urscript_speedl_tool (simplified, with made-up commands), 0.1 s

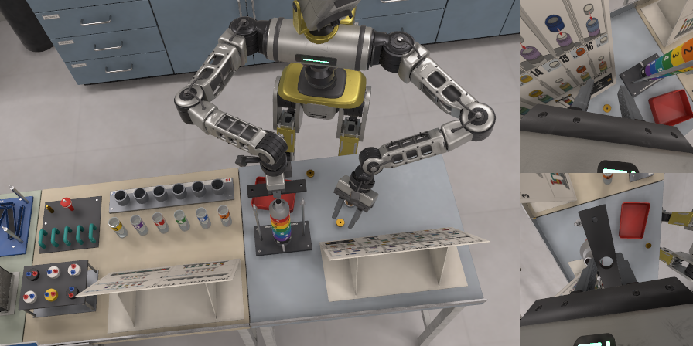R -62 1321 675, 0 100 0, -8 0 100, 35. L 128 1454 630, -35 82 -46, -80 0 60, 44. Base. Camera 1625, -7 88 48, 100 8 0

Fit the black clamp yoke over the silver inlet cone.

right: speedl(in_tool([-0.001, -0.093, 0.006, -0.03, 0.03, 0.00]), a=5)
right: rq_move(197)
left: speedl(in_tool([0.000, 0.000, 0.000, 0.00, 0.00, 0.00]), a=5)
left: rq_move(152)
set_base([0.000, 0.000, 0.00])
